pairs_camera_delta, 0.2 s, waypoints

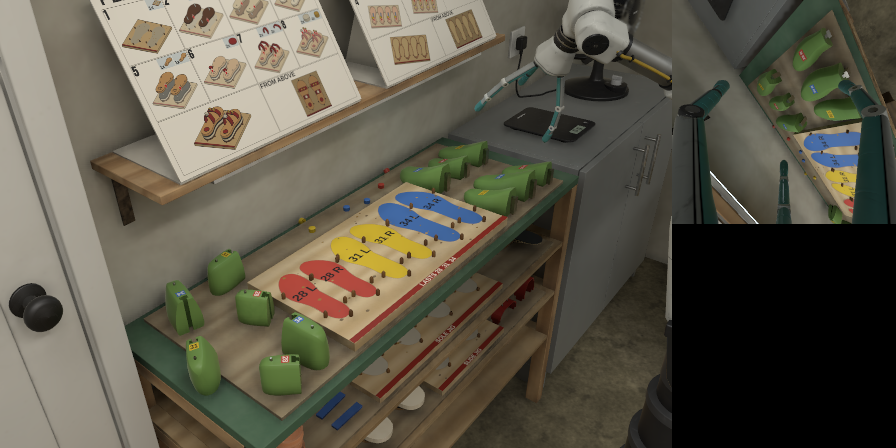R 412 -265 1467, -27 50 82, -31 76 -57, 175, tips 0 -96 200, 83 48 200, -83 48 200. Base. Camera 785, -5 -85 -53

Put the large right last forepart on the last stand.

position x=-3 y=+28 z=-10 rotation rx=-6.5 ry=-2.1 rz=-2.7 thumb thumb_x=+0 thumb_y=+0 thumb_z=+0 index index_x=+0 index_y=+0 index_z=+0 middle middle_x=+0 middle_y=+0 middle_z=+0 | base forward=+0 left=+1 turn_left=+0.0
